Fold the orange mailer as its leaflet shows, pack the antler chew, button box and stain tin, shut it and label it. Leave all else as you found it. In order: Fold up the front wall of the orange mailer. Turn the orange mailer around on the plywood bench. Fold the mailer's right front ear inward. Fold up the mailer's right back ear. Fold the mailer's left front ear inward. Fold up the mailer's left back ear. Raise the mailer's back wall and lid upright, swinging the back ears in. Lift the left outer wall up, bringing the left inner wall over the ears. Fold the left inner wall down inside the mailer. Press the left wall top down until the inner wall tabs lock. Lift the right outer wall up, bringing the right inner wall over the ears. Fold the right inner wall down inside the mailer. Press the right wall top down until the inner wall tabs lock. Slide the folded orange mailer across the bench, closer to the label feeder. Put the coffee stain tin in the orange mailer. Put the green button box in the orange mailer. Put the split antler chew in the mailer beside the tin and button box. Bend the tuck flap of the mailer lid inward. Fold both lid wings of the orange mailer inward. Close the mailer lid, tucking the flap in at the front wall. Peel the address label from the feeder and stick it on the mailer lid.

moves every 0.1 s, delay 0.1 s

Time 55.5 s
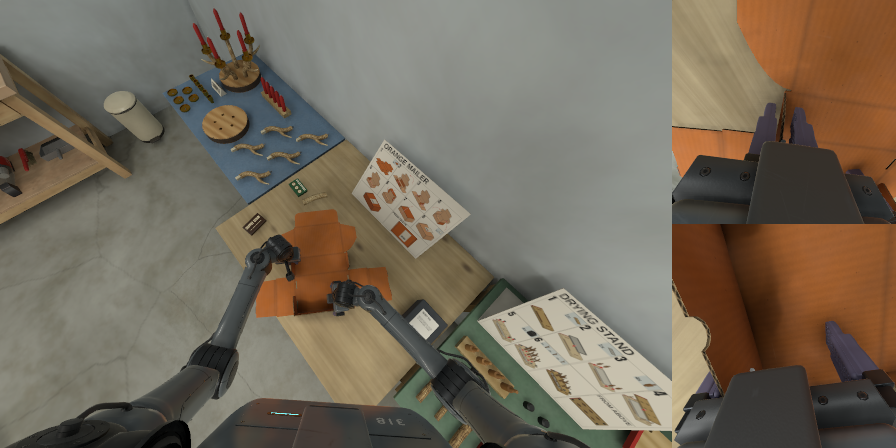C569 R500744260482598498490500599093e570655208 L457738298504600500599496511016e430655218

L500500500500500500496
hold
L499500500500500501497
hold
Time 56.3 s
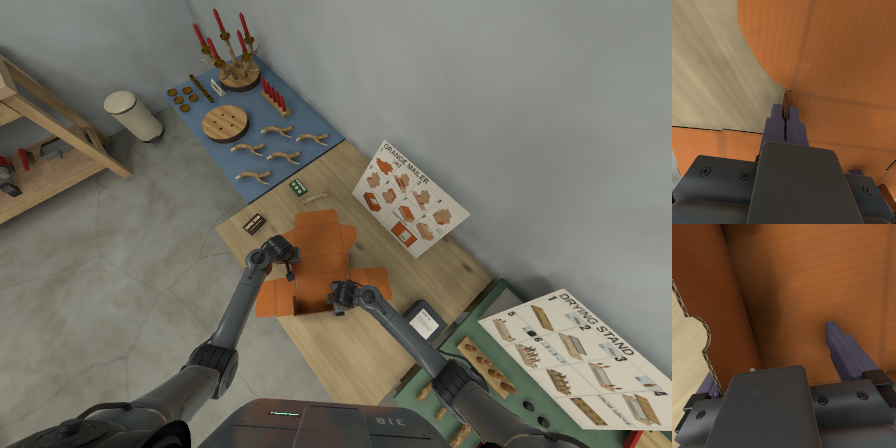C569 R500744260482598498490500599093e570655208 L457738298503600500599497511006e430655218

L501491490503500500500
L501489483504500500500
L502489478505500500500
L503491474505500500500
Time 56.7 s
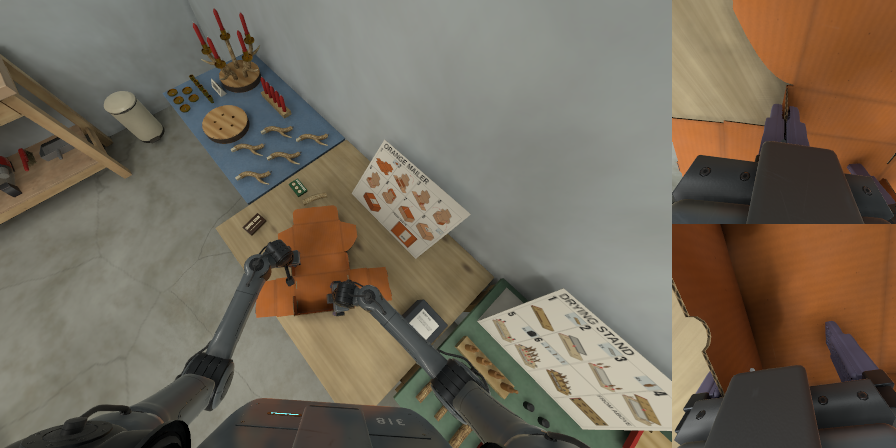C569 R500744260482598498489500599093e570655208 L457735293503600506599497511007e425655209

L505495471505500500500e475494473
L506500469506501500500
L506505468505501500500
L506511469504501499500
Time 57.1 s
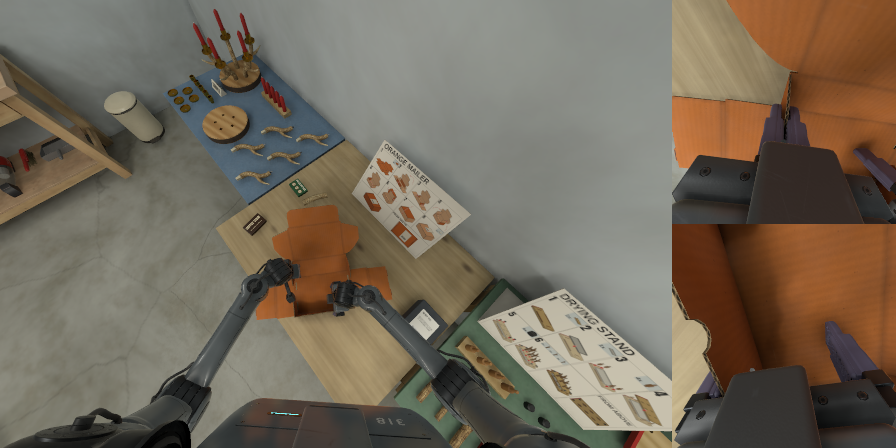C569 R500744260482598498489500599092e570655207 L458733282502599517599496511008e412651199

L505515472504501499500
L504518475504501500500
L503519481503501500500
L501517489
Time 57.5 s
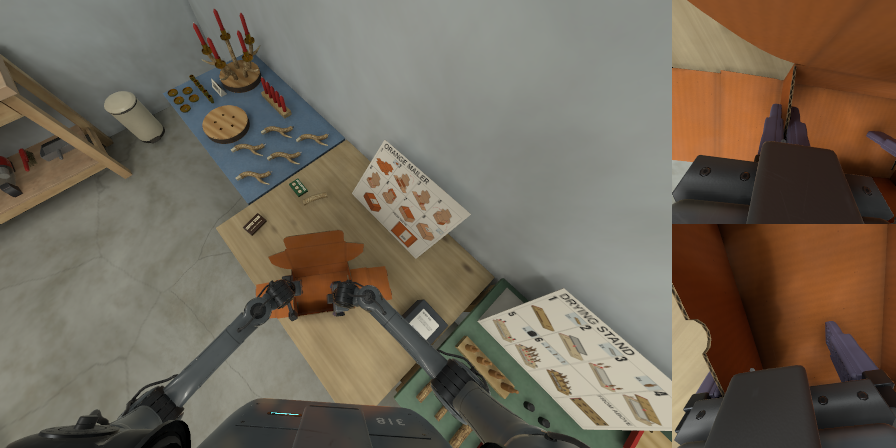C569 R500744260482598498490500599093e570655208 L460737272502597524599495511008e403647198

L500513496
L499509501
hold
hold
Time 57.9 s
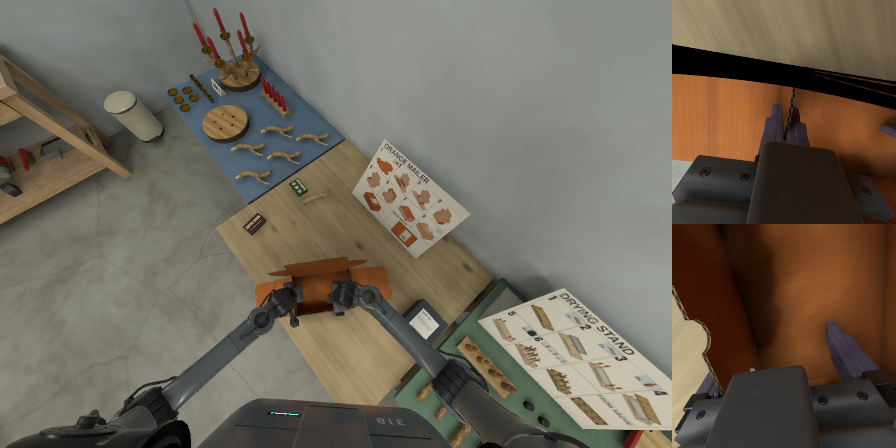C569 R500744260482598498490500599093e570655208 L461740269502597525599495510007e403647198

R504487492495499499471
R508464487494499497500
R512450493495498495500
R517451502496497494500 L499505501500500500500
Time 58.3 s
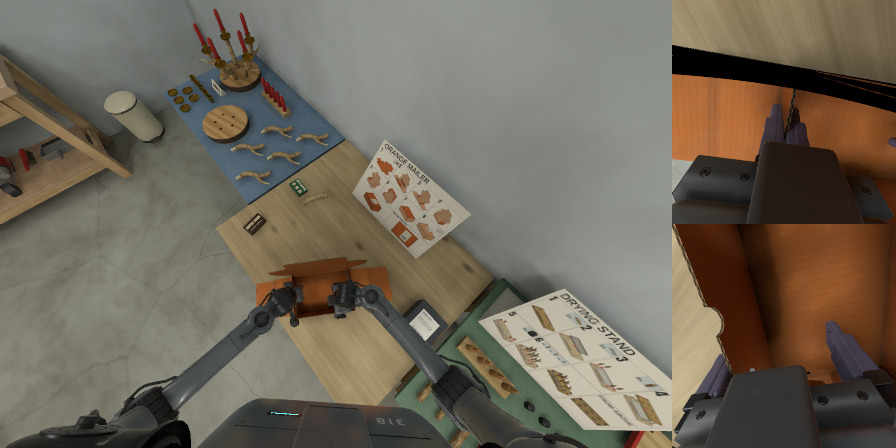C569 R502734257485599493488505599094e566655200 L461740270502597525599495511007e403647198

R525467519498498495500
R532487531498499497500
R529502531
R519511523500500499500
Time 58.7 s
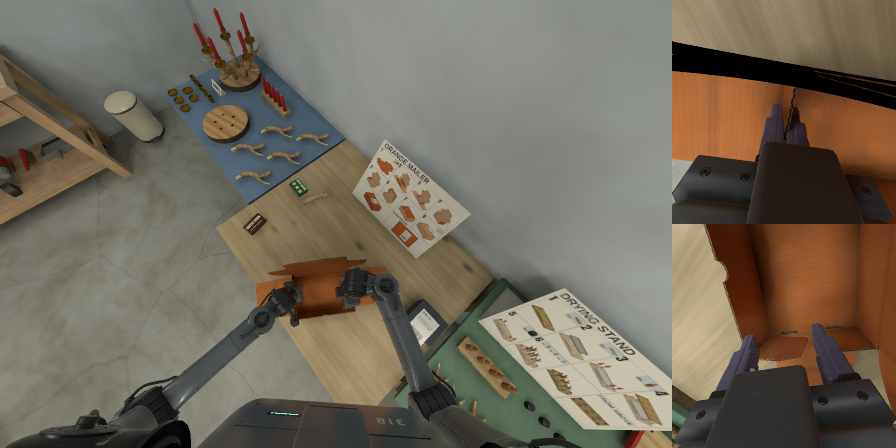C569 R513723266489599490486509599064e553655200 L460740270502597525599496511007e403647198

R511514512
R504511504 L500505501500501500511
R500508499
L499505500499500499500
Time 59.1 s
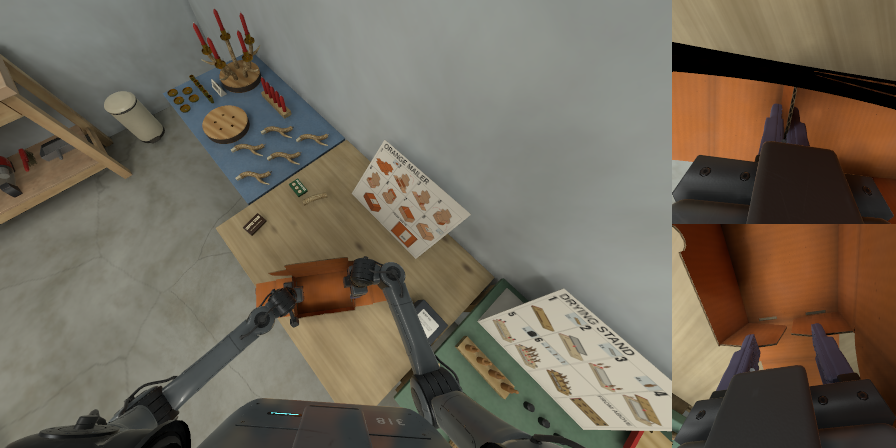C569 R517727271490599490486509599062e557655205 L461740270502597525599496510007e403647198

R500506497
hold
hold
R500506497500500500489
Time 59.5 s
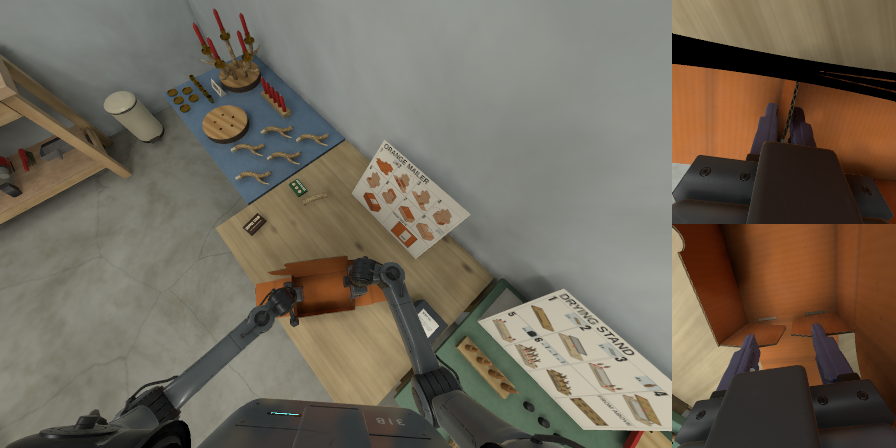C569 R517727271490599490486508599063e558656205 L460741270502597524599495510018e403648198

R500507498501500500500
R500508500503500500478 L500497500
R500509501505501501500 L500478500
R500510500505501501500 L497459499500500500540
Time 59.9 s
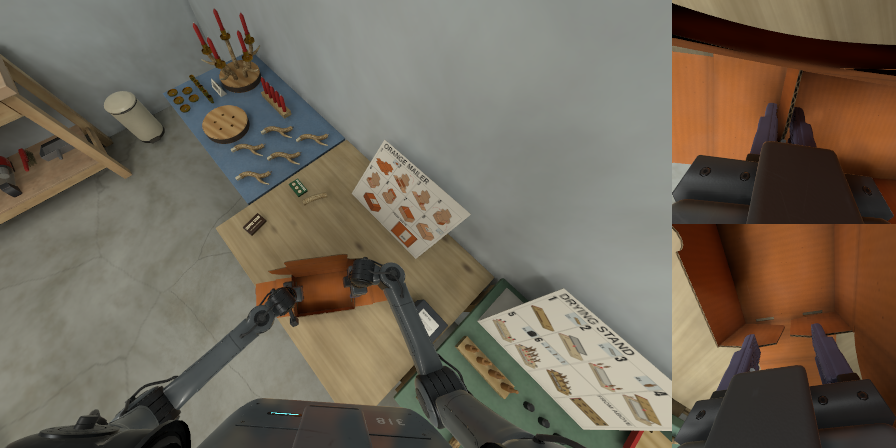C569 R517727272490599494486504599060e564656205 L461740270502597524599495510018e402647196

R500508498503500500500 L489455497498501501540
L478462494495501501540
L464479490493501502540
L453497486492502502540
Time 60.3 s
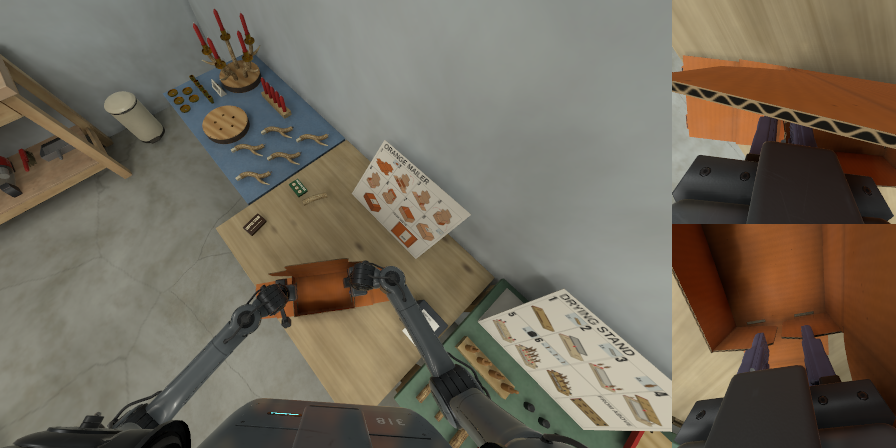C569 R516728273490599500487499599041e568655205 L454722269502598520599496509033e405645184

L449506484492502502536e529502477
L449509483492501502500e525503488
L449511485492501502500
L452514486493501502500
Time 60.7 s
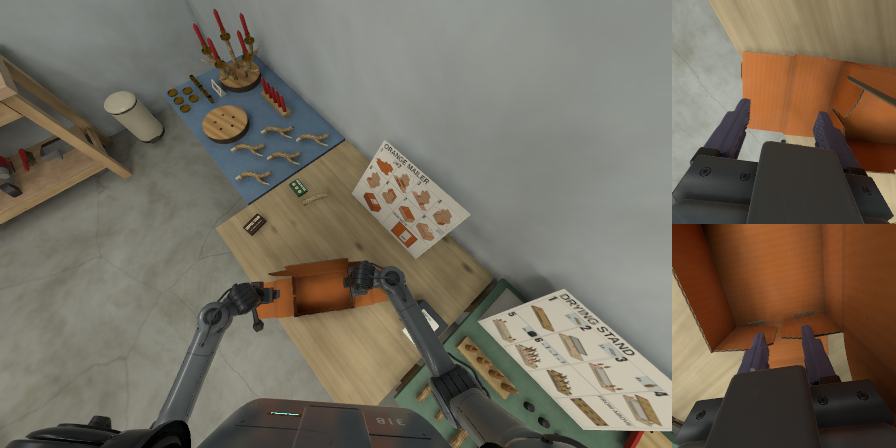C569 R516728273489599500486499599041e569655205 L431724263500600508600500507076e416646177

L456522490494501502500
L459530494495501501500
L460533496497501501500
L463531496497501501500
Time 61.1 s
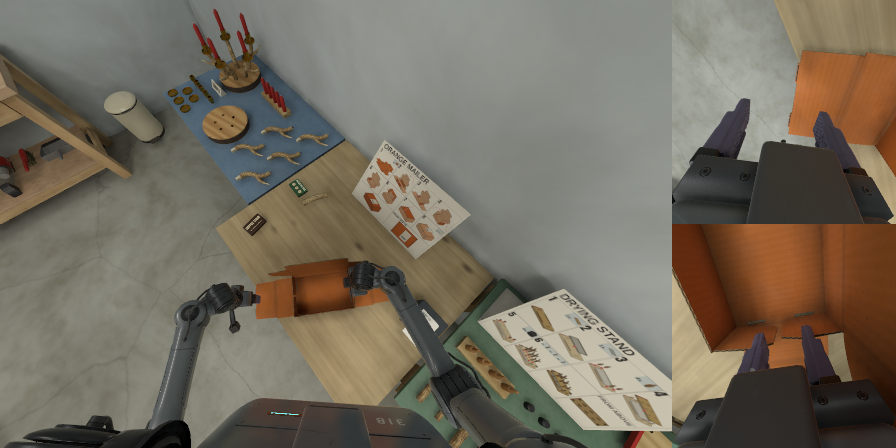C569 R516728273489599500486499599041e569655205 L412735260498600500600502505076e410646182

L477519496
hold
hold
hold
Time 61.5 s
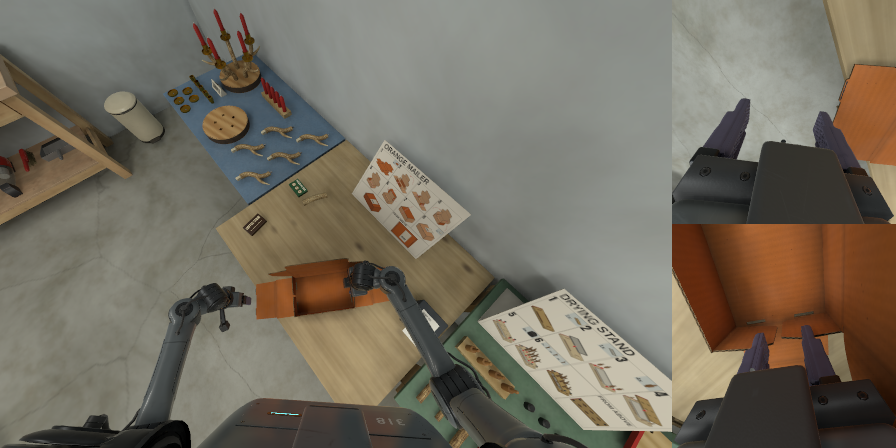C569 R516728273489599500486499599041e569655205 L404742259497600498600503504076e407646185

L500501499
hold
R500506496500500500500 L501502500
R500506497502500501500 L502506501
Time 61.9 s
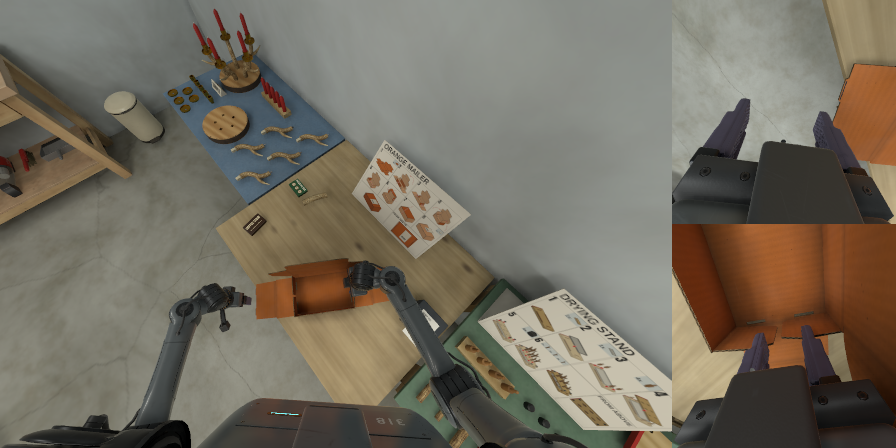C569 R516728273489599500486499599040e569655205 L404742259497600498600503504076e407646185

R500506497504500501500 L502509501
R500506498505500500500 L502509501500501500500
R500506498503500500500 L504507502
R500506497 L506503502
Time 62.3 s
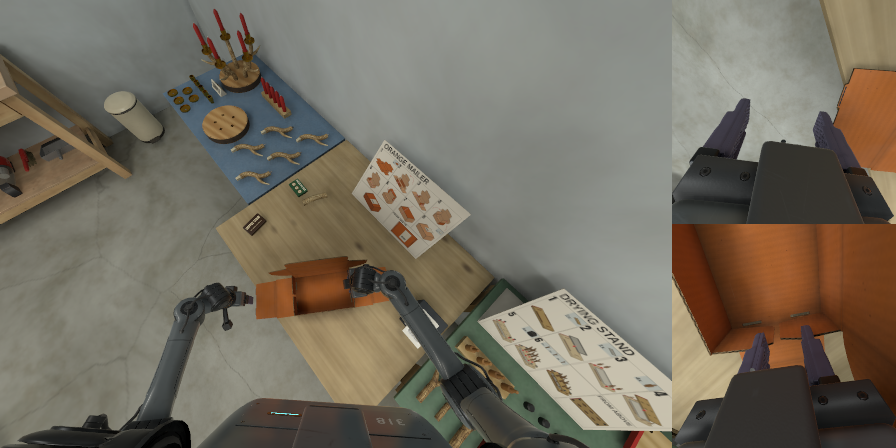C569 R516728274489599507487491599040e577654205 L406746260497600498600503503076e406646187

L509500501
L510500500
L507498499
L506493499501500500500
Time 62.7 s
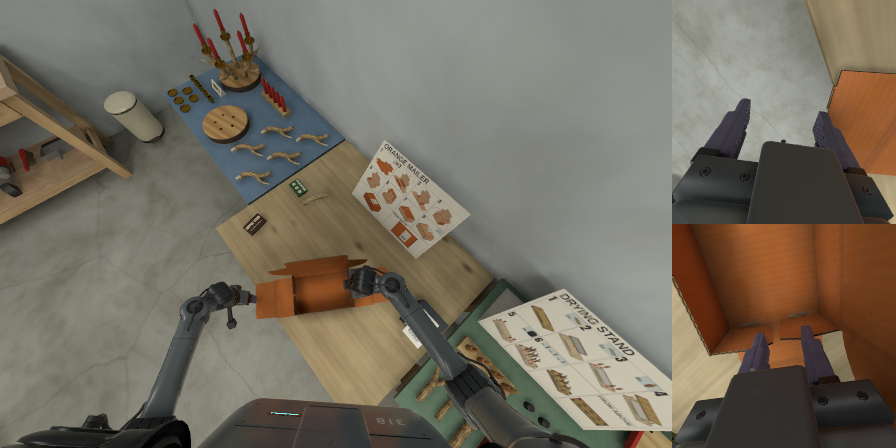C569 R516728274489599508487491599039e577654205 L408746261497600498600503504075e407647187

L506490500506500499500
L507490500513501499500
L508490499517501500500
L509489499518501500500
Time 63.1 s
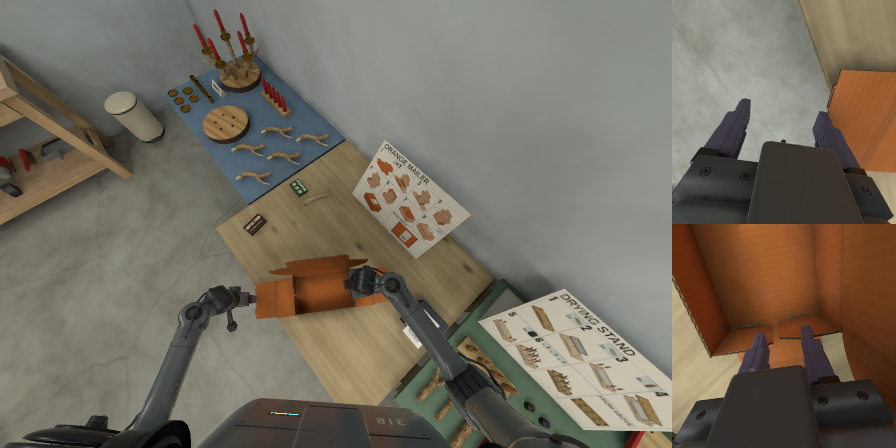C569 R516728274489599508487491599040e577654205 L409741261496599511600504504075e403641177

L512487499515498499500
L516484497508491499500
L520484497502489499500
L522486499500494499500
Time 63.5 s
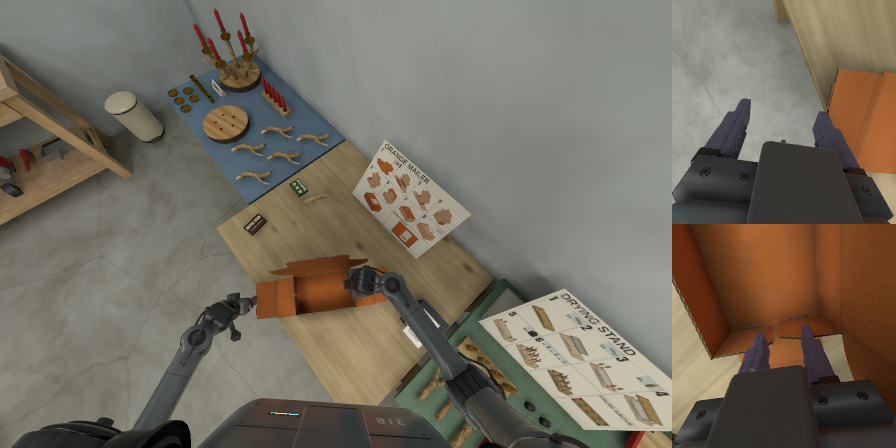C569 R516728274488599508487491599039e577654205 L413735260493596527599503514075e404637168

L525481502501499499500
L530473505502504498500
L535469506503505497500
L540469507504503496500
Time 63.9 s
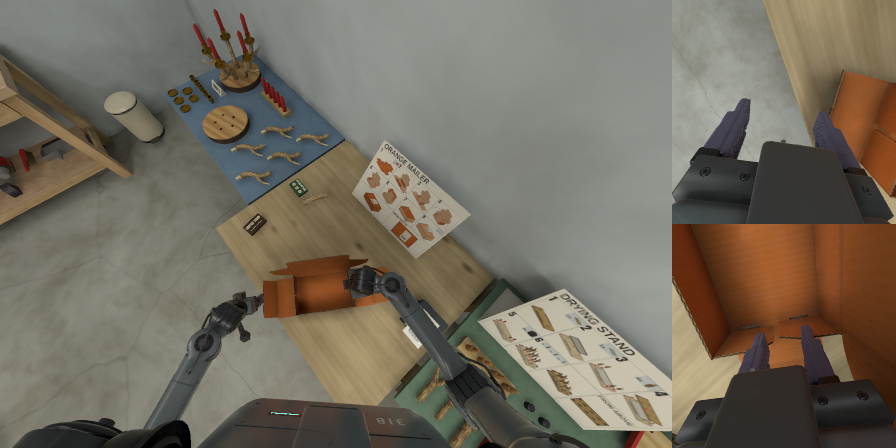C569 R516728274488599508487491599040e577654205 L424725262495596528599501513076e405636165

L547475507505501496500
L552483507504501496500e497505510
L552495506503501495500e502511516
L551508506502501494500
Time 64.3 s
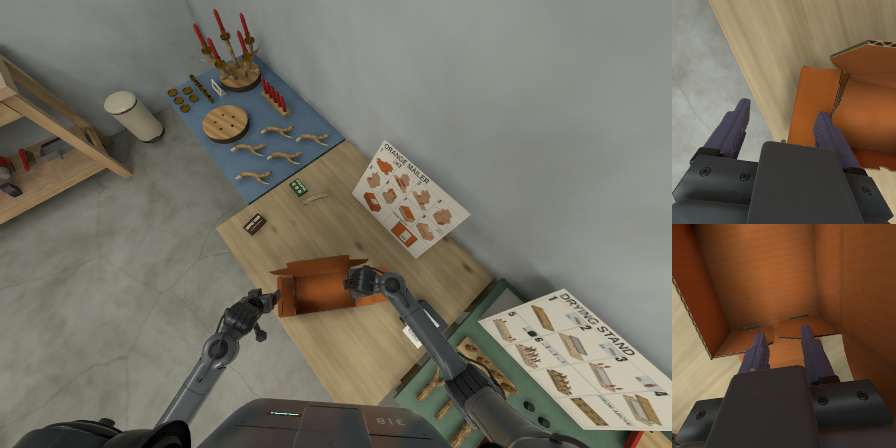C569 R516728274488599508487491599040e577654205 L445715265502594534599494511076e405638169

L544519505501501494500
L534526504500501494500
L520523502500501495500
L508511500
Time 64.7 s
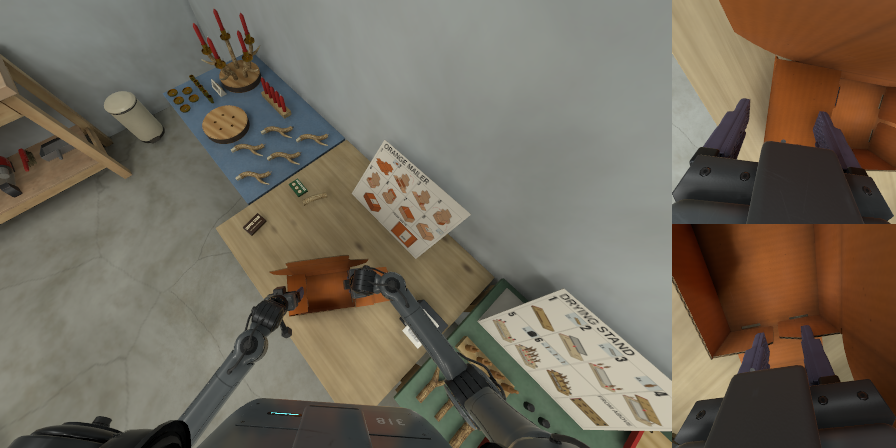C569 R516728274488599508487491599040e577654205 L462724267511593536598485510076e414644173

hold
hold
L500501498500500500469
hold
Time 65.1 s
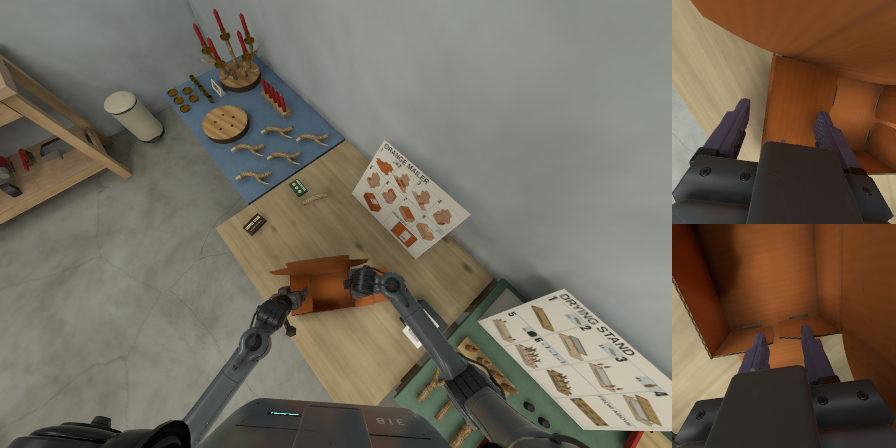C569 R516728274489599508487491599040e577654205 L463725267512593536598483510076e414644173

L499501499
L499501499
hold
hold
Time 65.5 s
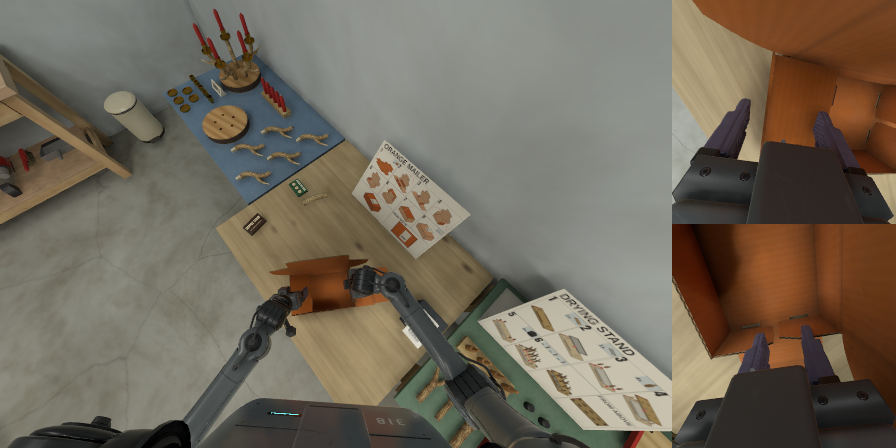C569 R516728274489599508487491599040e577654205 L463725267512593536598483510061e414644173

hold
hold
L501504502501500503500
L503510505503499507500
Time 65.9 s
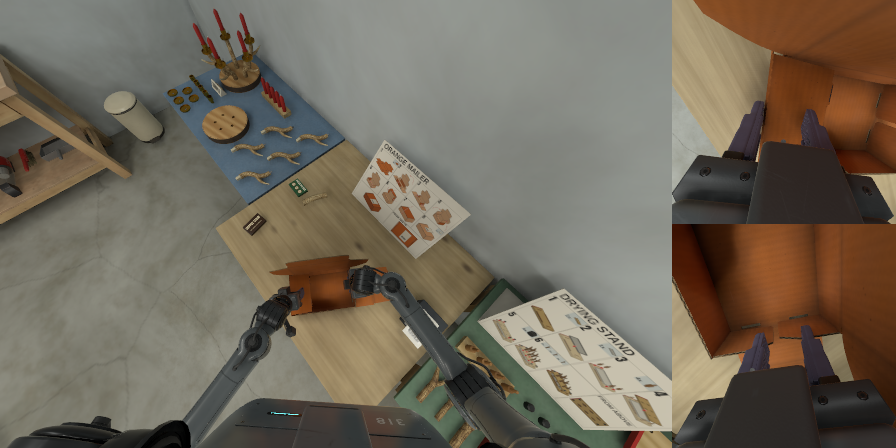C569 R516728274489599508487491599040e577654205 L463725267512593536598484510046e414644174

L503515507505498510500
L501517507507498511500
L498516506507498509478
L496516504504499505500
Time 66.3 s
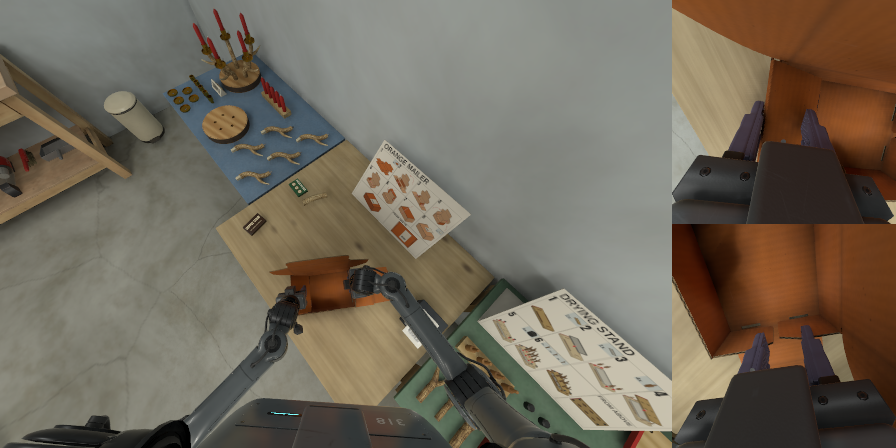C569 R516728274489599508487491599040e577654205 L464731270498590544599497511046e416648182

L496515502502500502500
L494515501501500501500
L494513500
L496513499
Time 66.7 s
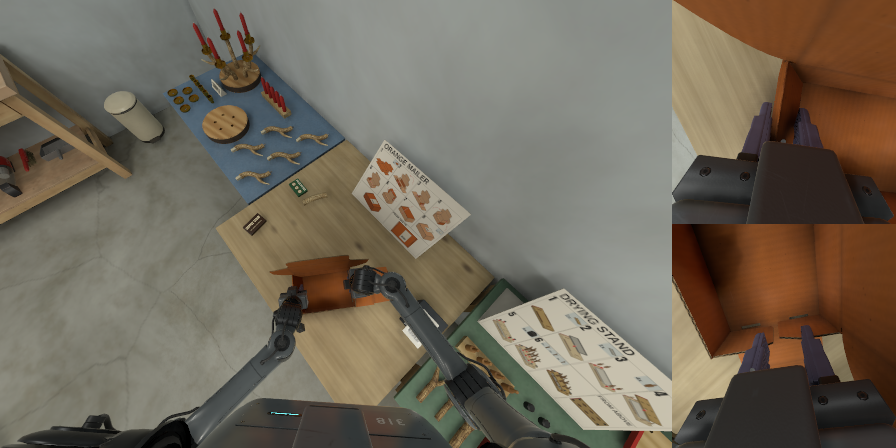C569 R516728274489599508487491599040e577654205 L462737271495588547599499511025e417649183

L495513498
L495511498
L495507498
L494505498500500501476
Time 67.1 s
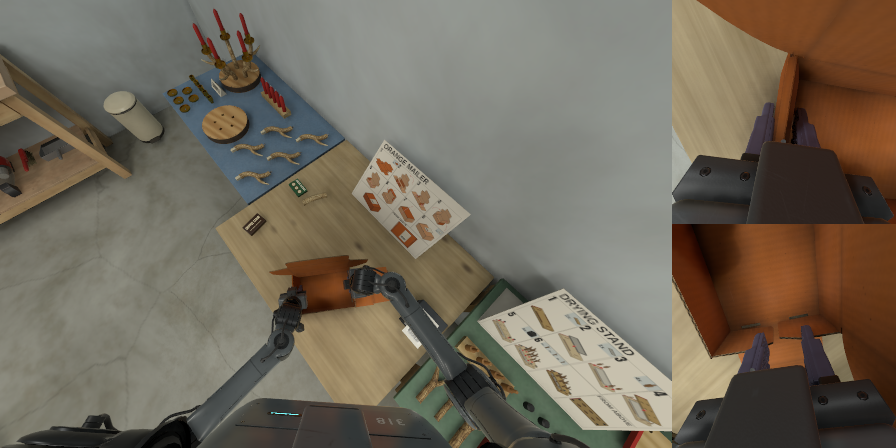C569 R516728274488599508487491599040e577654205 L462741271495588547599499511024e418649183

hold
hold
hold
hold
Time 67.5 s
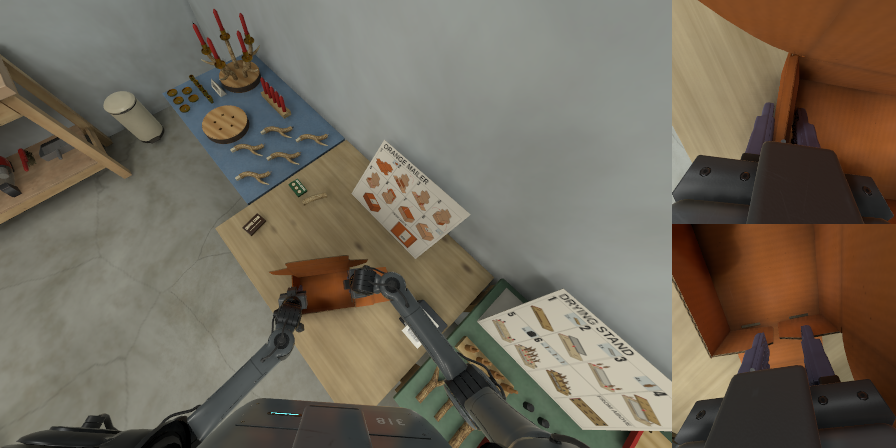C569 R517728274489599508487491599040e577654205 L462741271495589546599500512020e418649183

L498505499501501500500
hold
hold
hold
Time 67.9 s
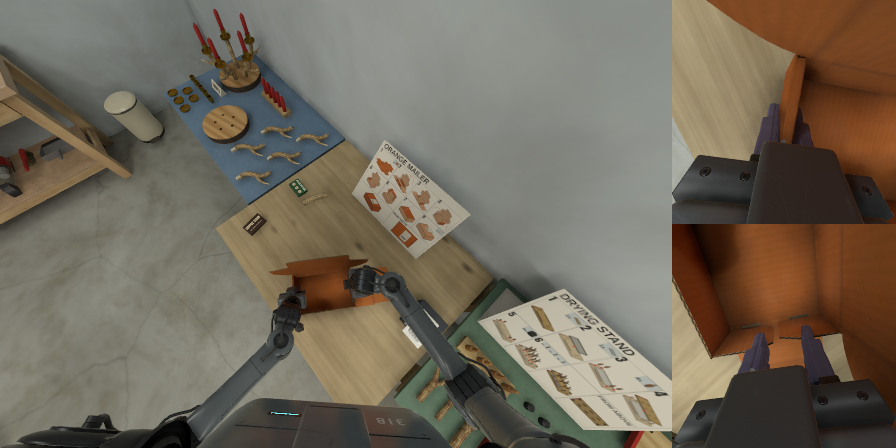C569 R517728274489599508487491599040e577654205 L461741271495589546599500512013e418649183

hold
hold
hold
hold
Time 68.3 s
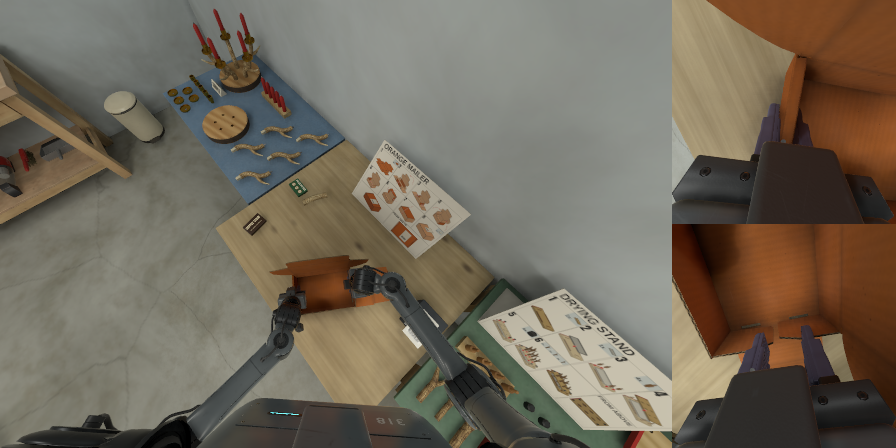C569 R517728274489599508487491599040e577654205 L461741271494589546599500512013e418649184

hold
hold
hold
L499507499
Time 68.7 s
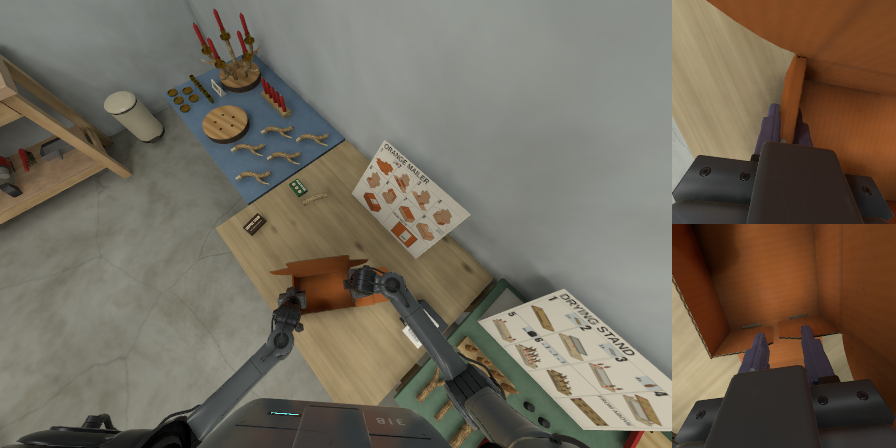C569 R517728274489599508487491599040e577654205 L461741271494589546599500512012e418649184

L499510499501500500510
L499511499
L499512499
L498513499
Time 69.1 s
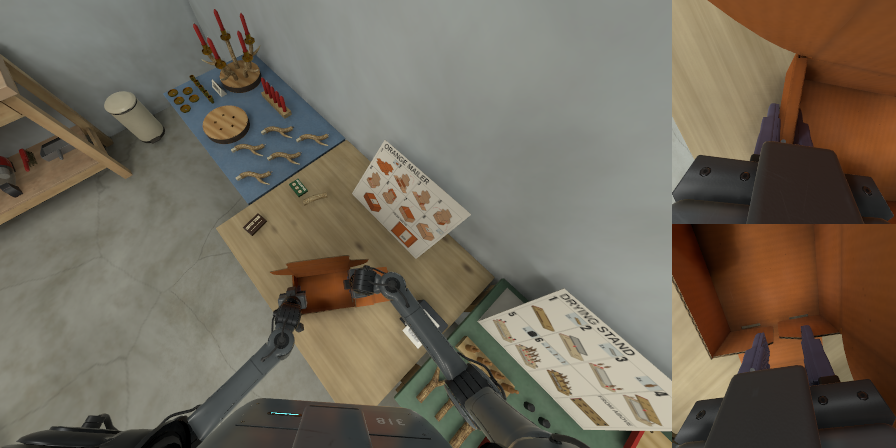C569 R516728274489599508487491599040e577654205 L461742271494589546599500512023e418649184

L498514499
L498514500502500501491
L498512500502500501507
L498509500
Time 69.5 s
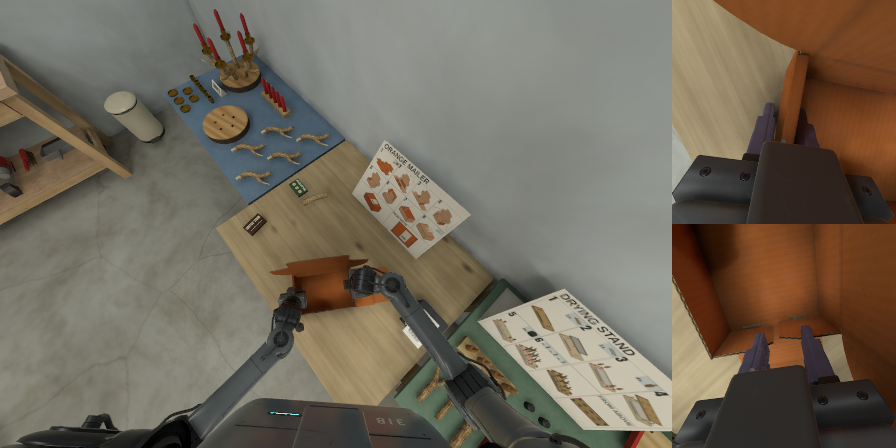C569 R516728274489599508487491599039e577654205 L461743271495590544599499512023e419649184

L498506501
L497506501
hold
hold
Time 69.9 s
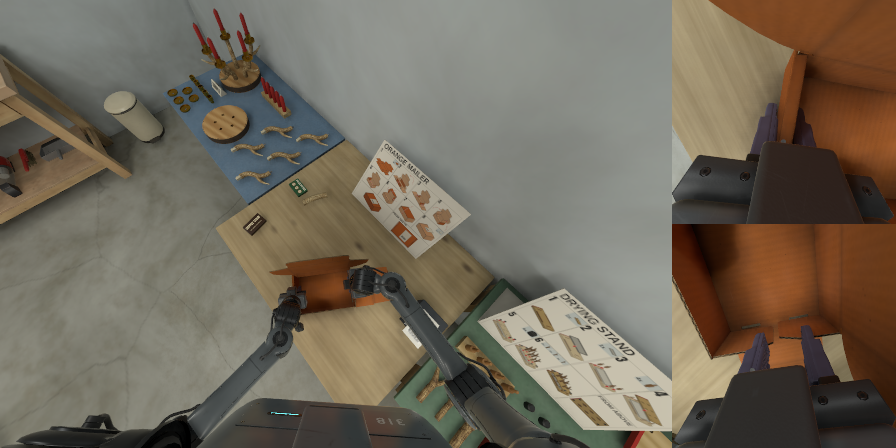C569 R516728274488599508487491599040e577654205 L461742271495590544599499512030e418649184

L497507500503500501500
hold
hold
L498502500
L498499500502500501470
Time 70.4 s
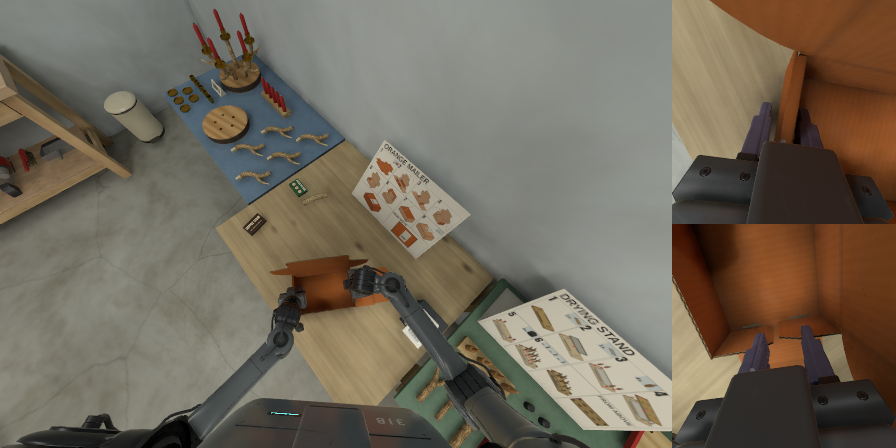C569 R516728274488599508487491599040e577654205 L461742271495589545599500512030e418649184

L498499500
hold
hold
hold
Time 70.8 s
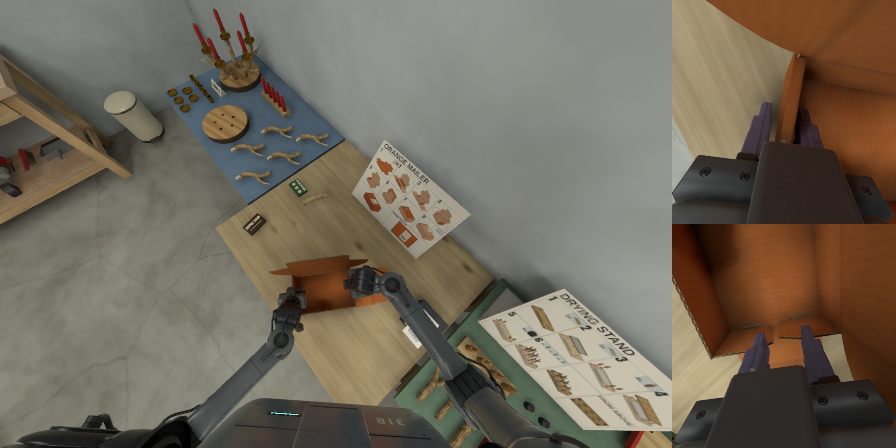C569 R516728274488599508487491599040e577654205 L461741271494589546599500512023e418649183

hold
hold
hold
L499505499501500500497
L499510499
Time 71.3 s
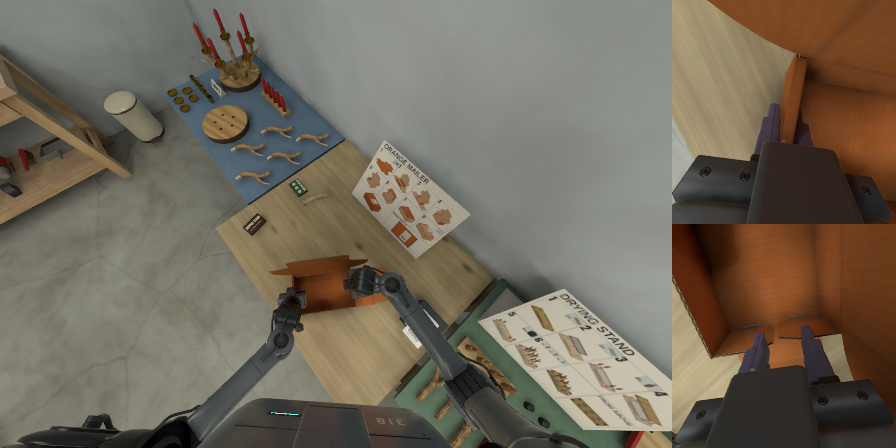C569 R516728274489599508487491599040e577654205 L461741271494589546599500512013e418649183

L499514499
L499517499
L499515499
hold
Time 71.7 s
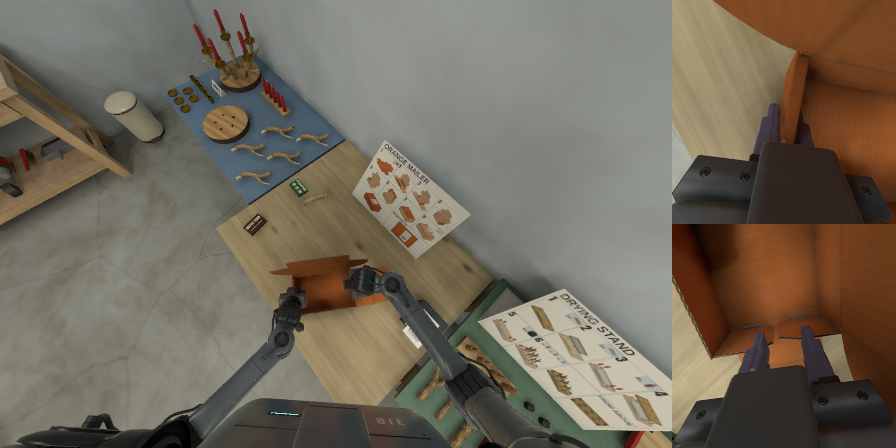C569 R516728274489599508487491599039e577654205 L461743271494589545599500512014e419650184

hold
L499512500502501500507e498502505
L499509500
L499507500
R501504496499501500537 L499504500
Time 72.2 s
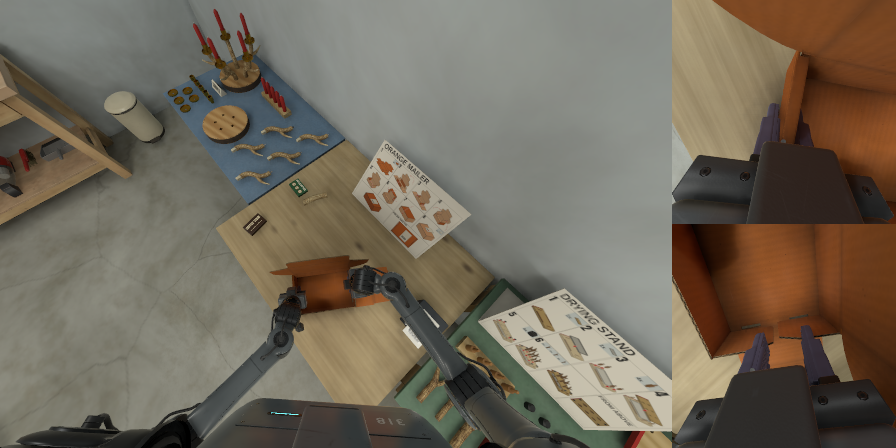C569 R516728274489599508487491599039e577654205 L461742271495589544599500512014e418649184

R506492497498508500500
R514481498496518500500
R523482501496527499500 L499504500503500501500
R532490503495533498500
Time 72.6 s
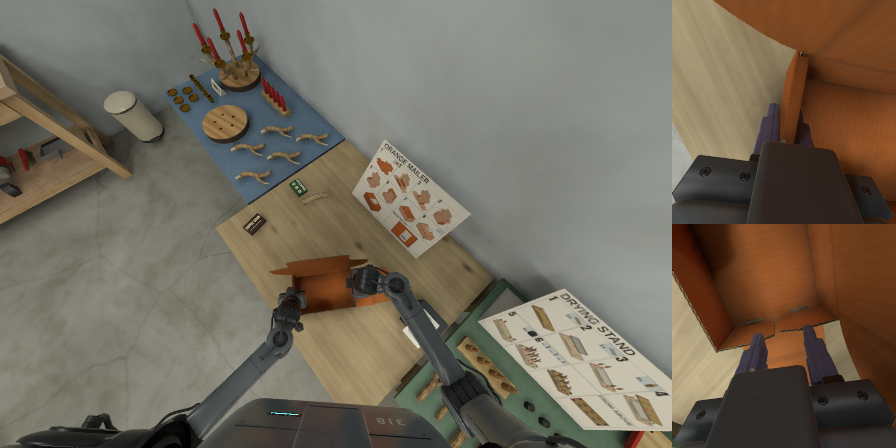C569 R521722273490599506505494600059e570655198 L461742271495590544599500512014e418649184

R539499504495535498500
R541505504496535498500
R543506505497535497500
R543507504497535497500
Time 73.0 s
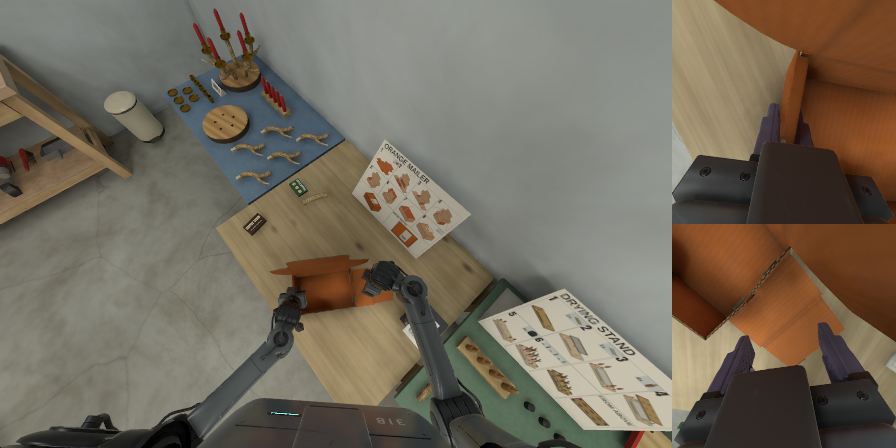C569 R538723275495600503555500583076e566655191 L461742271495589544599500512014e418649184

R542509505497534497500
R542512505498532497500
R541521506499526497500
R540530507499520498500
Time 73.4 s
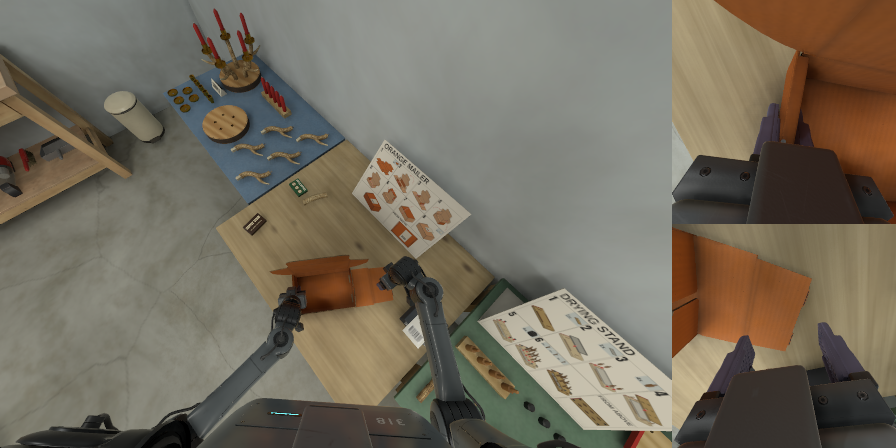C569 R556727277500600500589500546076e568655192 L461742271495589544599500512014e418649184

R539534508500518498500
R535531507500516498500
R522519504500510499500
R507506501
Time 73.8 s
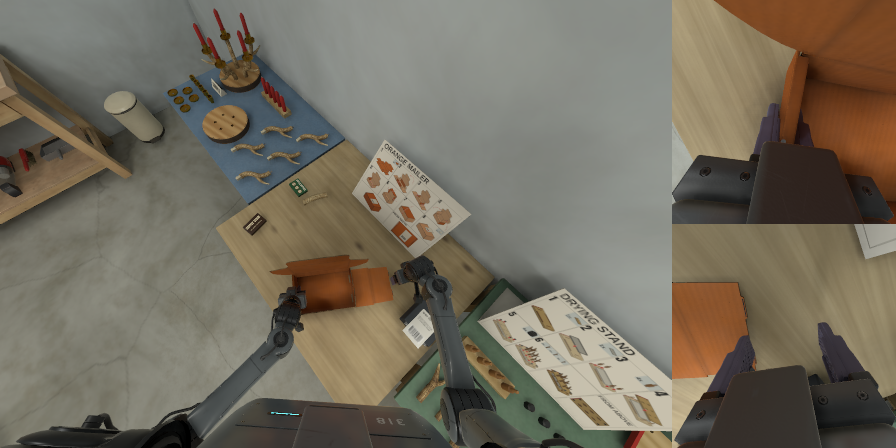C569 R572741280502600499598498522076e573655197 L461742271495589544599500512014e418649184

hold
hold
hold
hold
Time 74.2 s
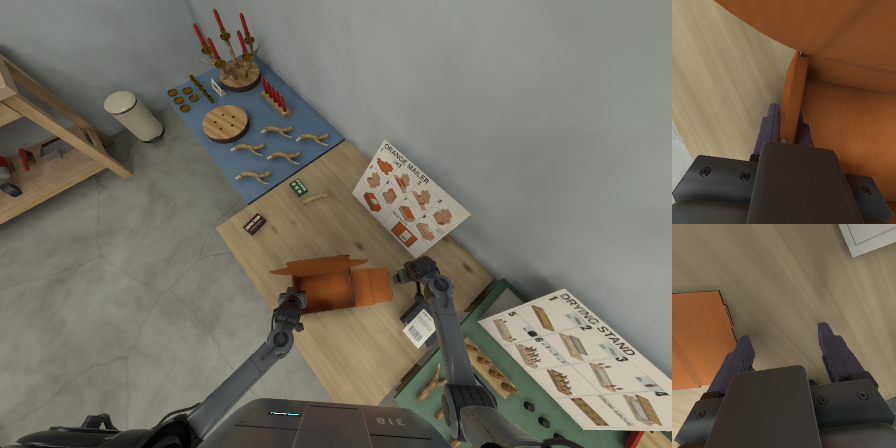C569 R573741280502600499598498521076e573655197 L461742271495589544599500512014e418649184

hold
R499500499
hold
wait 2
R500504500
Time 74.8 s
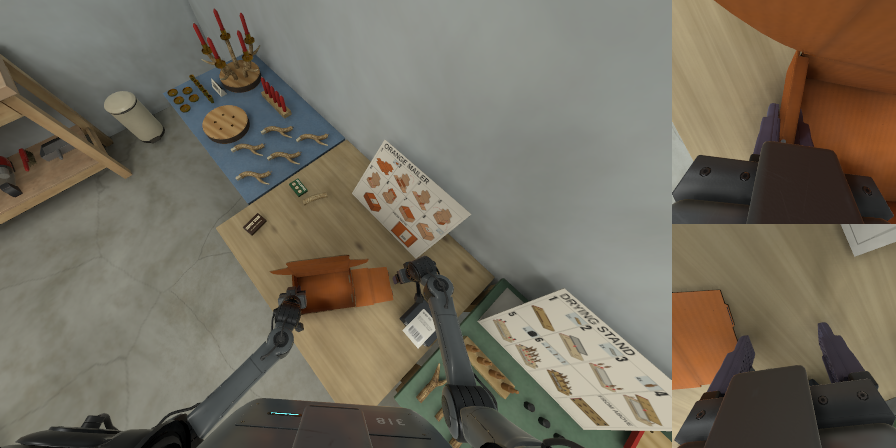C569 R573741280502600499598498521076e573655197 L461742271495589544599500512014e418649184

R500508501
R499510501499500499500
R498509501
R496505500500499500500
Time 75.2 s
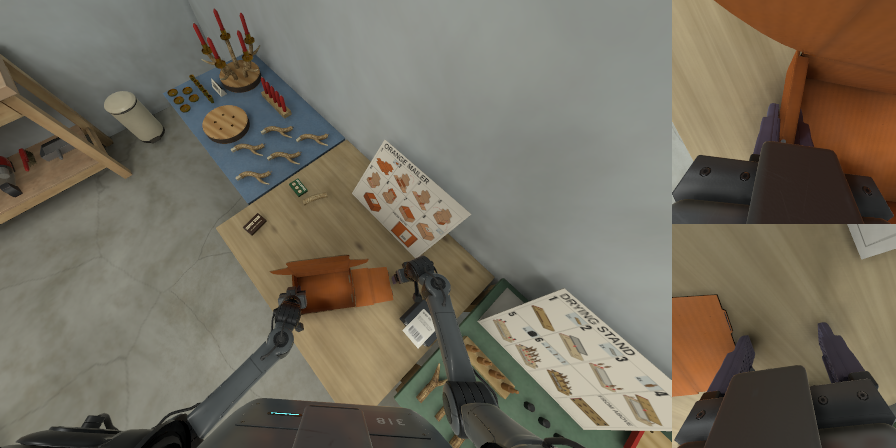C569 R572745281503600498598497521076e574655200 L461742271495589545599500512014e418649184

R493501499
R489501498
R489501498
R493497498501500500500
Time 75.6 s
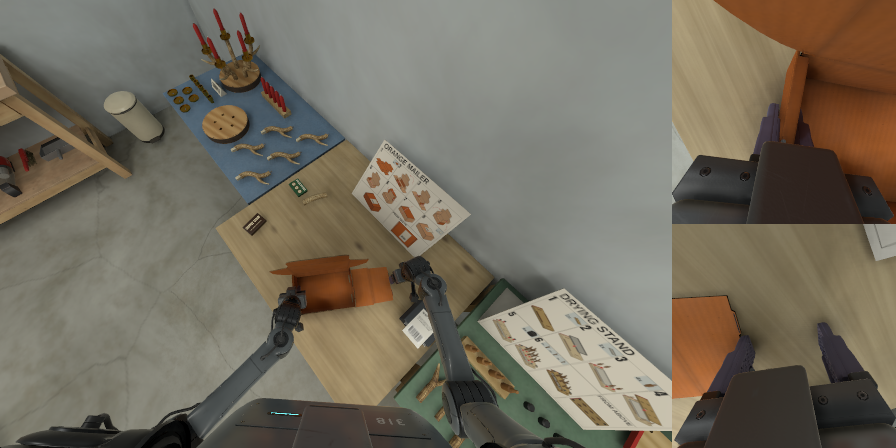C569 R569745281503600499598497521075e573655199 L461742271494589544599500512014e418649184

R494492498503500501500
R494491498509500503500
R493491498514499504500
R492490497517499505500
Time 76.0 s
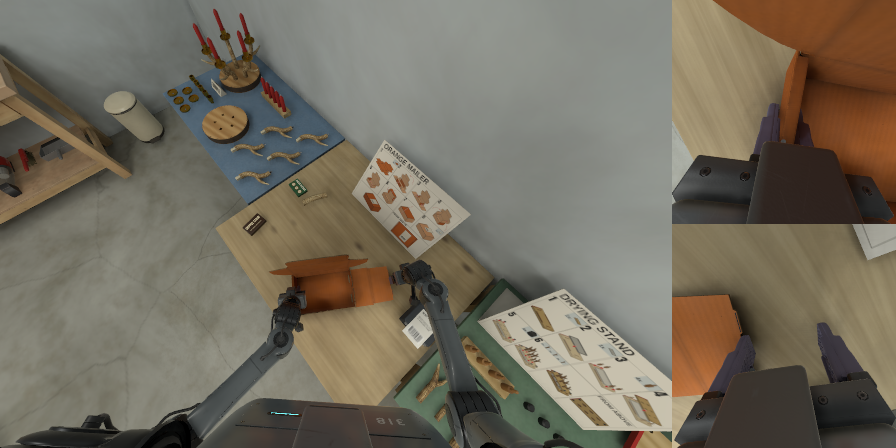C569 R569741280502599511598496520075e575654191 L461742271494589544599500512014e418649184

R489488497517500505500
R486486494510505503500
R483484492503510502500
R479485493501508501500
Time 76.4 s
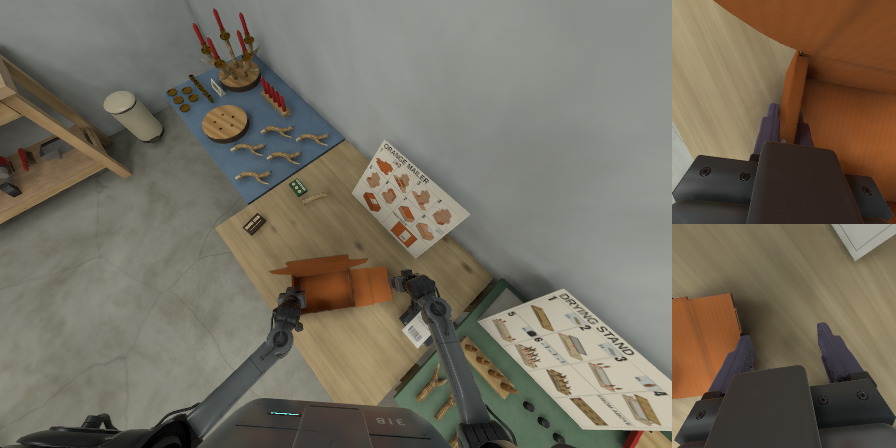C569 R565735279500596527599497511075e576651180 L461742271494589544599500512014e418649184

R476485494500504501500
R471478496501498503500
R466472497502495504500
R461469496503496504500
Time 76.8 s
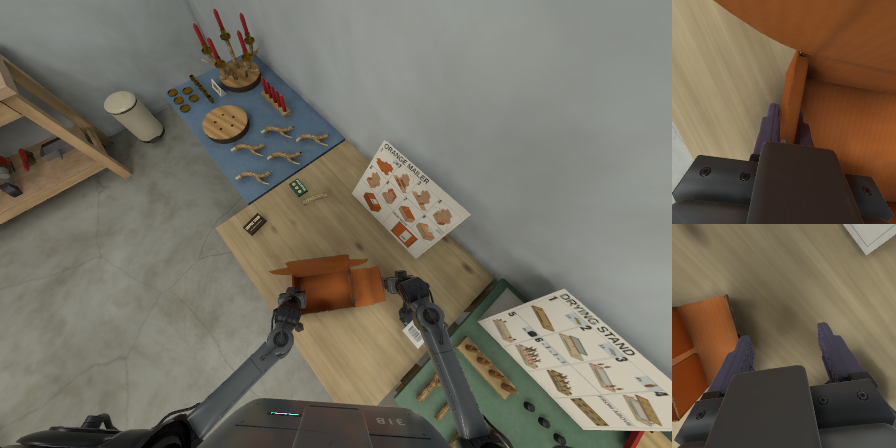C569 R554724278497596529599500511076e574650176 L461742271494589545599500512014e418649184

R456471495503498504500
R450479494503499505500
R448488493502499505500
R449501493501499505500
